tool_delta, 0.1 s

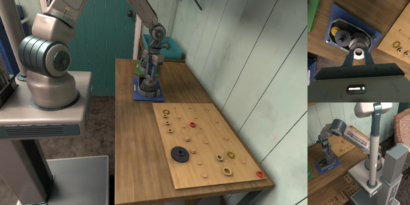R 47 428 842, 0 100 0, 65 0 -76, 31. Base. Camera 1341, 9 59 80, 99 -15 0

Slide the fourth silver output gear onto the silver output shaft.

R500500513500500500469 B500500500
